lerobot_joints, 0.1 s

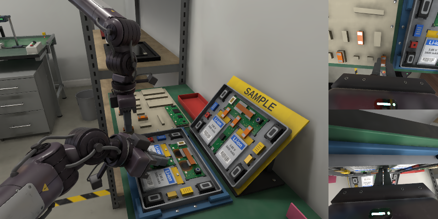R joints 15 19 -73 96 37 -45 26, 471 55 17, 77 26 -58, -30 95 2, 2. L joints 84 52 -114 105 -62 -11 -39, 411 240 17, 0 0 -100, 0 -100 0, 13. Torso joints 773. Base. Camera 358 -368 399, 24 85 -47, 96 -28 0
{"right_j1.pos": 14.6, "right_j2.pos": 18.7, "right_j3.pos": -72.9, "right_j4.pos": 96.2, "right_j5.pos": 37.2, "right_j6.pos": -44.5, "right_j7.pos": 26.3, "right_grip.pos": 2, "left_j1.pos": 83.6, "left_j2.pos": 51.7, "left_j3.pos": -114.3, "left_j4.pos": 104.7, "left_j5.pos": -62.4, "left_j6.pos": -11.1, "left_j7.pos": -38.9, "left_grip.pos": 12, "t1.pos": 773.3, "forward.pos": 0.0, "left.pos": 0.0, "turn_left.pos": 0.0}

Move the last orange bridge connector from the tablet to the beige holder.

{"right_j1.pos": 14.5, "right_j2.pos": 18.0, "right_j3.pos": -72.7, "right_j4.pos": 93.9, "right_j5.pos": 35.6, "right_j6.pos": -45.5, "right_j7.pos": 26.7, "right_grip.pos": 6, "left_j1.pos": 83.6, "left_j2.pos": 51.4, "left_j3.pos": -114.8, "left_j4.pos": 104.2, "left_j5.pos": -61.8, "left_j6.pos": -10.9, "left_j7.pos": -39.1, "left_grip.pos": 0, "t1.pos": 770.4, "forward.pos": -0.1, "left.pos": 0.1, "turn_left.pos": 0.0}
